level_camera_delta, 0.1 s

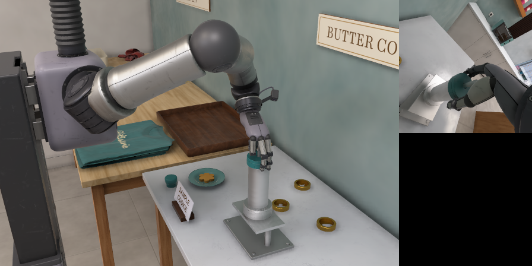R 131 463 888, 0 100 0, 21 0 -98, 69, tips 13 -2 105, 20 80 106, 5 80 105, -9 34 55. Base. Camera 1488, -1 40 91, 100 3 0

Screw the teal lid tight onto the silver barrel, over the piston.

R499500500500431500499t500500500i500500500m500500500r500500499 B500500500
